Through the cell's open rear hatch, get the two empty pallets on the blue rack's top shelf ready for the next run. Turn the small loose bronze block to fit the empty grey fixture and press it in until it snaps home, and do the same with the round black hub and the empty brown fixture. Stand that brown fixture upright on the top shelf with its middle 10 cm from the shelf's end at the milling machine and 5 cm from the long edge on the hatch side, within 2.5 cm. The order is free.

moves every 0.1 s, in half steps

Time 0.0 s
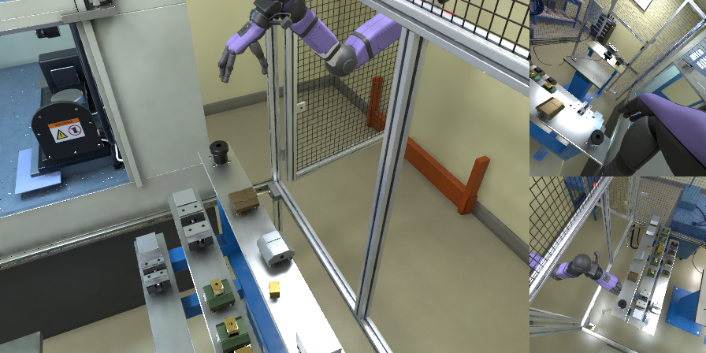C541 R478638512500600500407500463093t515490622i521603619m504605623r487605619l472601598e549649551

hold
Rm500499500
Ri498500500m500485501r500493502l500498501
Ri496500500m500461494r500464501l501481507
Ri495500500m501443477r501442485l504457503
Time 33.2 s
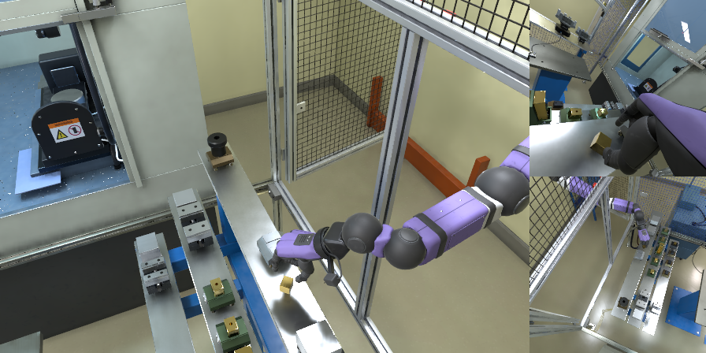C541 R502699392484598507410482541021t515519622i515575623m507534580r492530575l482531567e610650403

Rm499502507r500501503l500501502
Rm500501503l500501502
Rt501498500i500502500m500501502l500501502
R501500499503494500500m500501501
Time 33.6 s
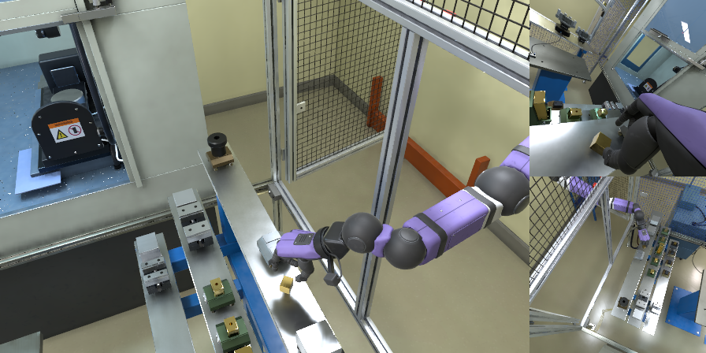C541 R503699392484598507410483541022t515519622i515576623m506535586r492531578l482532570e610650403

R501498499508486500500i500502500
R503500500513480501500t500499500
R503500500516474501500
R506500500516470501500
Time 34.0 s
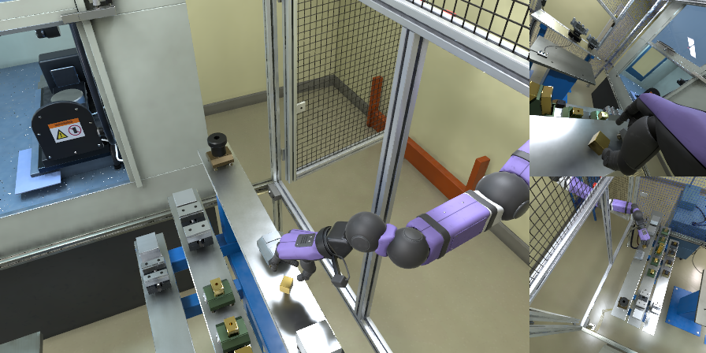C541 R503699392482598513406479526025t515517622i515578623m506536587r492531578l482532570e612656404

R504498499516468501500
R504500499517468500500
R503500500518470501500
R504500499517470503500
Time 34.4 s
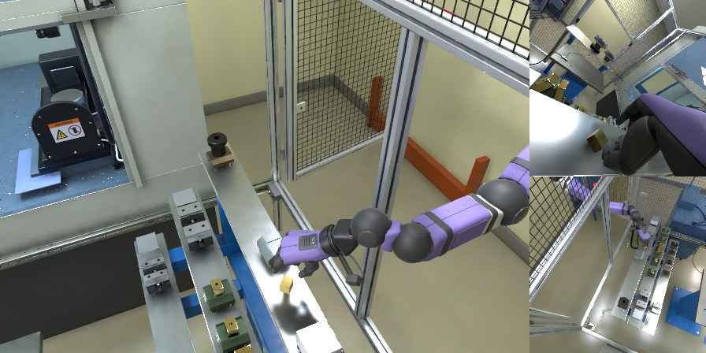C541 R504698392478595521403477500025t515517622i515578623m506536587r492531578l482532570e616664408

R504500499516468501500
R504498499517468500500
R504498501518468501500
R506500500517468503500
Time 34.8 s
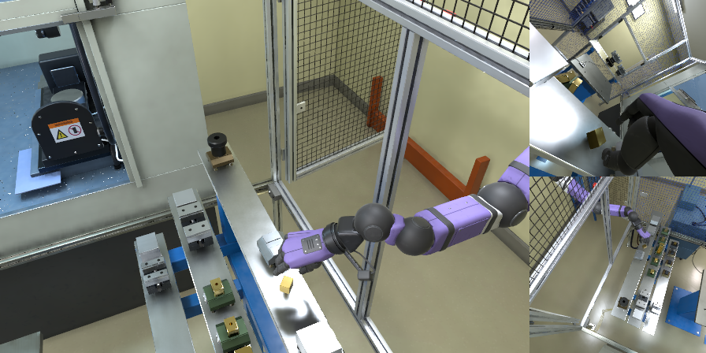C541 R504698392471592527406478474025t515517622i515578623m506536587r492531578l482532570e619670412

R506500500516470501500
R504500499517470500500
R503498500517468500500
R504500501517468500500
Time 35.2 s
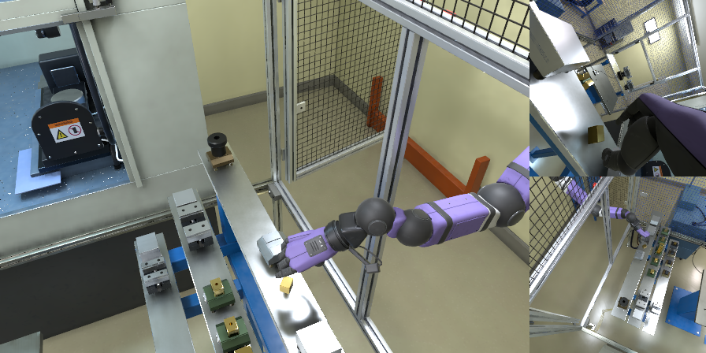C541 R505698392464588531415483451025t515517622i515578623m506536587r492531578l482532570e621674417

R506498500516468501500
R506500500516468501500
R506502503516468501500
R504498501516468501500
